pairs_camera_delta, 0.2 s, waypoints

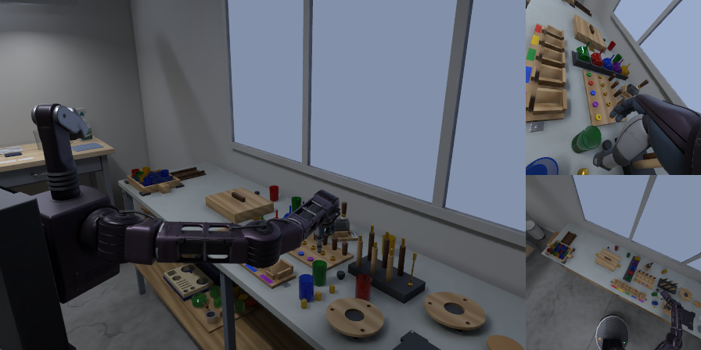R 178 215 1191, 2 95 31, 16 -31 94, 59, tips 12 3 105, 20 75 105, 5 75 105, -8 34 56, -18 33 50. Base. Camera 732, -2 -95 -31

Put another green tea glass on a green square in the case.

position x=+1 y=+10 z=+4 rotation rx=+0.0 ry=+0.6 rz=+0.2 grip=+1 thumb thumb_x=+0 thumb_y=+0 thumb_z=+0 index index_x=+0 index_y=+1 index_z=+0 middle middle_x=+0 middle_y=+1 middle_z=+0 ring ring_x=+0 ring_y=+0 ring_z=-1 little little_x=+0 little_y=+0 little_z=+0 | base forward=+0 left=+0 turn_left=+0.0
